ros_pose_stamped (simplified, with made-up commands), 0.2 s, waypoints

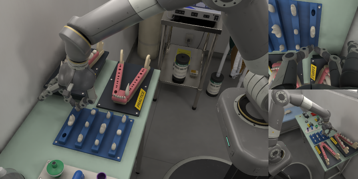R 641 -75 67, 13 -3 -99, 96 -26 13, 4, tips 0 -15 176, 30 114 165, 0 12 177, -30 114 165. Base. Camera 480 554 746, -4 -72 -70, -100 1 5
pose: {position: {x: 0.6408, y: -0.0754, z: 0.0665}, orientation: {x: 0.792, y: 0.607, z: 0.040, w: 0.052}}
gripper: {position: 0.0039}
thumb: {thumb_x: 0.0000, thumb_y: -0.0150, thumb_z: 0.1756}
index: {index_x: 0.0303, index_y: 0.1140, index_z: 0.1655}
middle: {middle_x: 0.0000, middle_y: 0.0122, middle_z: 0.1773}
ring: {ring_x: -0.0303, ring_y: 0.1141, ring_z: 0.1654}
base: {forward: 0.0000, left: 0.0000, turn_left: 0.000}

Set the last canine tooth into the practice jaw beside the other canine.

pose: {position: {x: 0.6409, y: -0.0754, z: 0.0919}, orientation: {x: 0.792, y: 0.607, z: 0.042, w: 0.053}}
gripper: {position: 0.0000}
thumb: {thumb_x: 0.0000, thumb_y: -0.0053, thumb_z: 0.1717}
index: {index_x: 0.0303, index_y: 0.1060, index_z: 0.1705}
middle: {middle_x: 0.0000, middle_y: -0.0007, middle_z: 0.1719}
ring: {ring_x: -0.0303, ring_y: 0.1061, ring_z: 0.1705}
base: {forward: 0.0002, left: 0.0000, turn_left: 0.000}
